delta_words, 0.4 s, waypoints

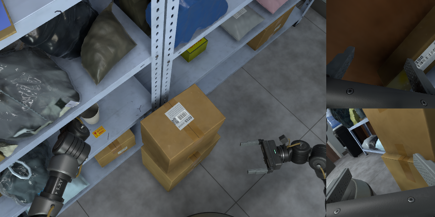R 369 1211 300, -99 7 -10, -8 26 96, 110. L -345 987 463, -49 30 82, 56 82 4, 89. Camera 1646, 3 92 39, 100 -3 0

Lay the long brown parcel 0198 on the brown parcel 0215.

R right 0 L down 45 away 22 tipnear 15 cw 20 tipright 5
